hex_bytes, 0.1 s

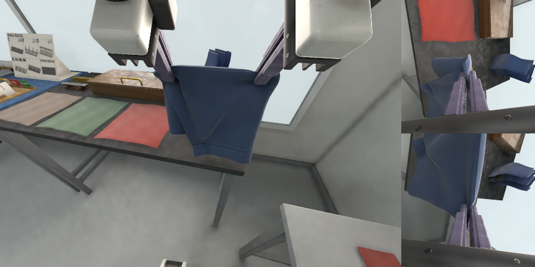R 128 101 287, 4 76 64, 9 -64 76, 7. L -71 103 306, 3 77 64, 9 -64 76, 7. Base. Head 6 43. Camera 441, 0 68 73, 100 0 0

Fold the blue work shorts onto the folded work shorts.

800800800800800800F1C800800800800800800F6C80080081A800800
